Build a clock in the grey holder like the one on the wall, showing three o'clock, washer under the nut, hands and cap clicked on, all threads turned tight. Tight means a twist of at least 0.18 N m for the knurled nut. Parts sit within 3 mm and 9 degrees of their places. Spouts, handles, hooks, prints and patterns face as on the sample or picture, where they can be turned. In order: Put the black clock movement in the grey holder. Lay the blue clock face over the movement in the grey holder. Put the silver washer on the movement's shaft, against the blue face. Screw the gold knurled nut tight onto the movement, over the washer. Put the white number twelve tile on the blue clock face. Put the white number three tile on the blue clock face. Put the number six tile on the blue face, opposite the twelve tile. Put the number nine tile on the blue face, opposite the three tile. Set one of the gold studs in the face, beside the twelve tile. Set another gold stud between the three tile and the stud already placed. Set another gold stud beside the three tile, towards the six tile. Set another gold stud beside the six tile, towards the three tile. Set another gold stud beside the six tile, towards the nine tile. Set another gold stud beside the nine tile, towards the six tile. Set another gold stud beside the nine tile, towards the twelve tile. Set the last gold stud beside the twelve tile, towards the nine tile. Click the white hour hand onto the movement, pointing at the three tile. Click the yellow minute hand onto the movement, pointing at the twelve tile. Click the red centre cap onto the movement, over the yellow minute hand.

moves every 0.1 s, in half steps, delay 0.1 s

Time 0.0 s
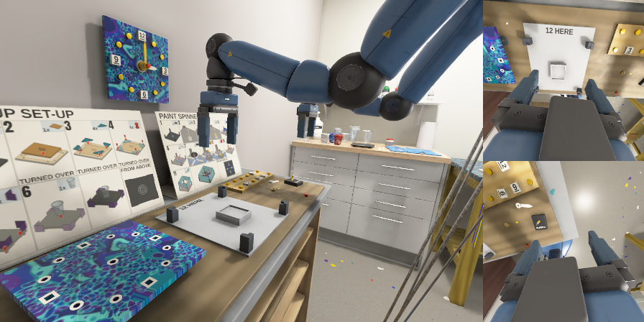C512 R569523494500600500562500579094e626489444 L485523401500600500562500579094e549484359

hold
R493498503504498505500
R484494509509494511500
R471490518515486520500
R457486526524480531500
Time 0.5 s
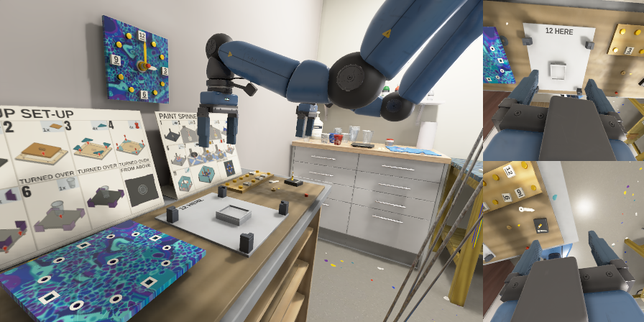C512 R565522497492599506557500582094e627490443 L485523401500600500562500579094e549484359

R450484531530478537500
R451484528530478537500
R460486523526480533500
R472488516519486525500
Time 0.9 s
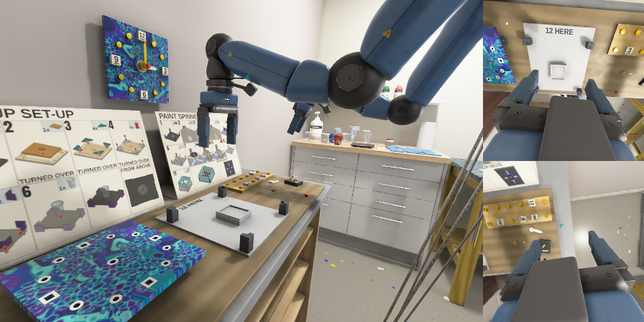C512 R555519503464590523544495590094e632492439 L485523401500600500562500579094e549484359

R484494509510492513500
R493498505504496505500
R500500500
hold
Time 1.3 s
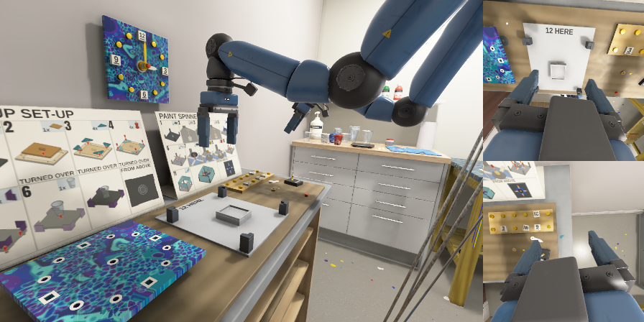C512 R553518504457587525540493591094e634493438 L485523401500600500562500579094e549484359

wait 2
R500506500 L502504499
R500518500e502518499 L500518500e500518500
R500530500e500536500 L500532500e500534500
R500534500e500540500 L500534500e500538500
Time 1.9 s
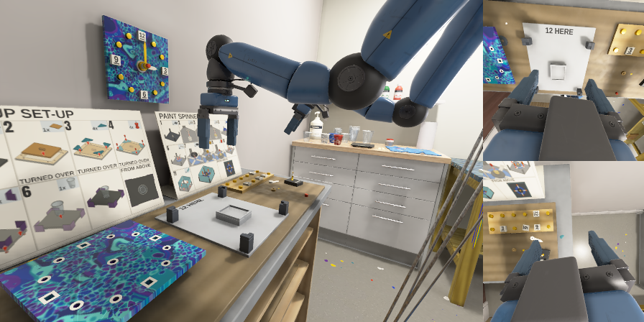C512 R553521504457587525540493591094e634497438 L485526401500600500562500579094e549488359

R498524501e500528500 L500522500e500526500
L500508500
hold
hold
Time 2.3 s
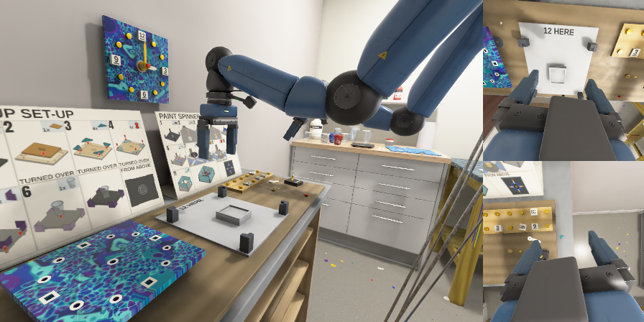C512 R553525504457587525540493591094e633500438 L485530401500600500562500579094e549492359

hold
R502500499
B501501500
B504508503
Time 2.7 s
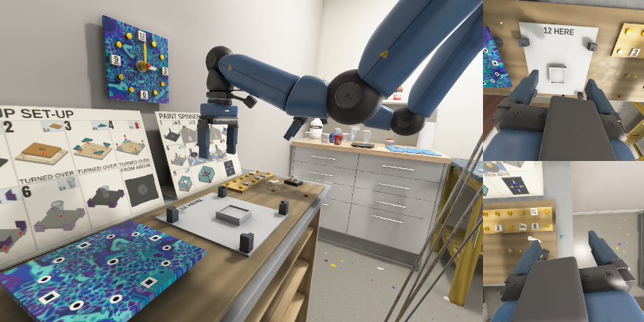C512 R553525504457587525540493591094e633500438 L485530401500600500562500579094e549492359

B509520507
B514532511
B519542514
B523550517
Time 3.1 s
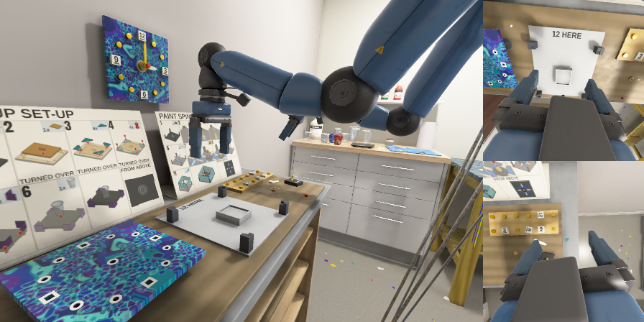C512 R541525498456587524538494592094e619500431 L476529393499600499560501580094e537492349

B525555519
B525556520
B524554519
B522549517
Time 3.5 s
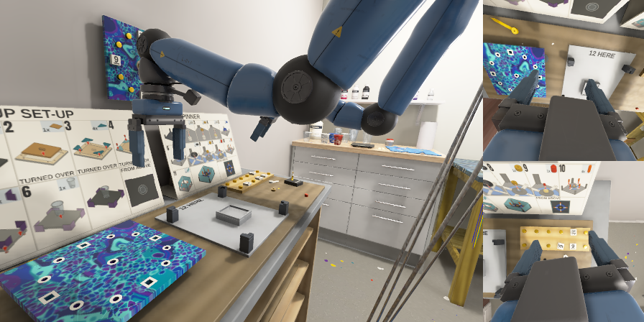C512 R508525478456587522532493594094e591500417 L448530369500600500555500584094e514492330

B518542515
B514534512
B510523508
B505511504
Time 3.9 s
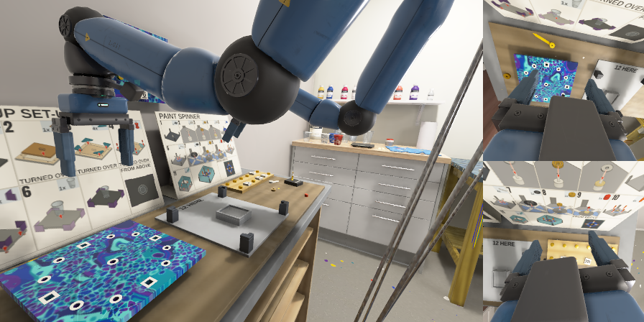C512 R486525462455587520529493596094e574500407 L431530352500600500551500586094e501492318

hold
R509500507499500503500
hold
hold
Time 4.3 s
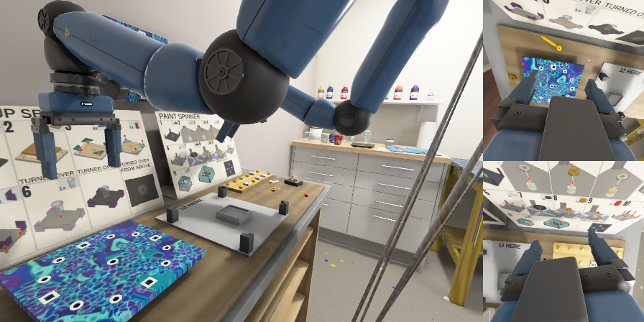C512 R485525462454587520528493596094e574500407 L431530351500600500551500586094e500492317

hold
hold
hold
hold
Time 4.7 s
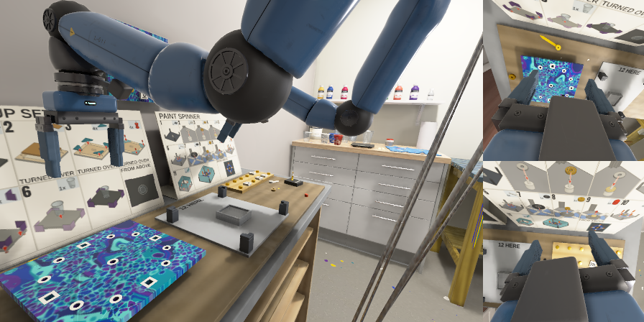C512 R485525461454587520528493596094e574500406 L430530350500600500551500586094e500492317

hold
R519504505497504499470
R535510505494506496500
R555516508490512491500
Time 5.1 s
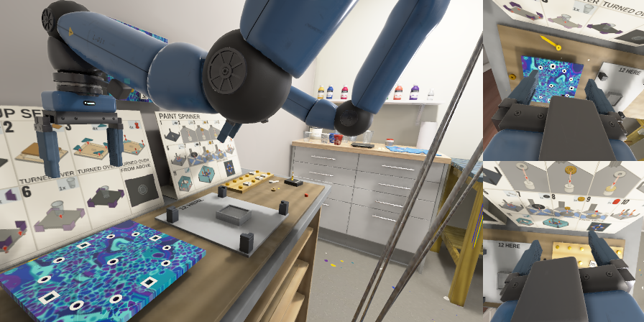C512 R488526462455587519530494595094e575501406 L431530351500600500551500586094e500492317

R574522511486518486500
R593530516485520484500
R607534519484520483500
R614536521484520483500
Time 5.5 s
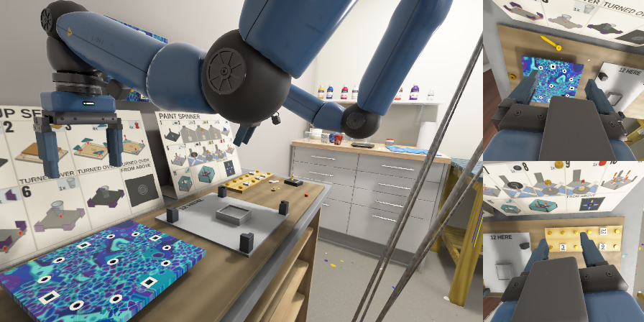C512 R505531465466593515542500591064e582503405 L431530351500600500551500586094e500492317

R617538522486520482500
R614540521487520479500
R611540520487520477500
R611542518487520477500
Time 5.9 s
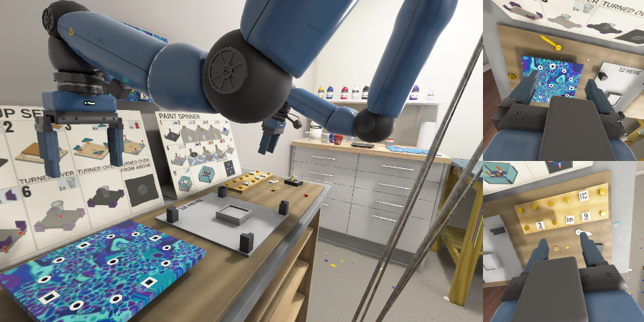C512 R531540469482598508556503583064e589504403 L431530351500600500551500586094e500492317

R606544517487520479500
R590544515490516480500
R570538513494512485500
R542532509496506491500
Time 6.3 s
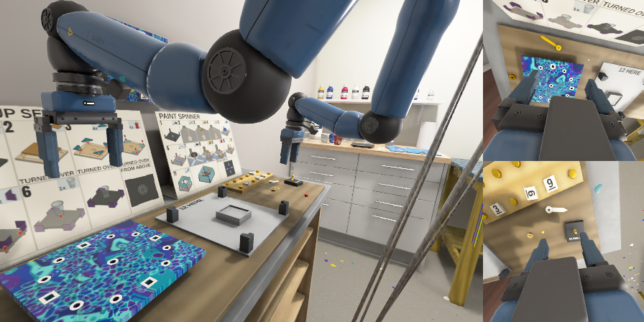C512 R552550473496600501567502575064e592504403 L431530351500600500551500586094e500492317

R519526503
R504514500501502497500
hold
R500500500
